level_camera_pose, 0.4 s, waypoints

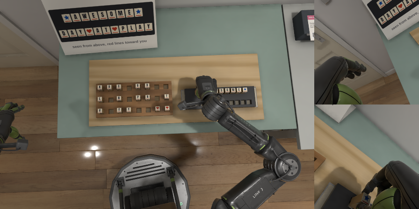R 164 982 211, 1 100 0, -4 0 100, 6, tips 15 31 124, 16 59 125, 7 45 63, -10 42 56, -22 41 51. L -459 817 60, 0 100 0, 20 0 -98, 96, tips 15 12 123, 21 -106 124, 4 -106 125, -13 -107 122, -28 -104 102. Base. Camera 1060, -1 99 15, 100 1 0
R541746303501600500496500600006t500500500i500500500m500500500r500500500l500500500 L385704265500600500520500402096t500500500i500500500m500500500r500500500l500500500 B500500500

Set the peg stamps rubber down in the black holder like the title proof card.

R541748303501600499496501600000t501513497i502487495r501499501l501500500
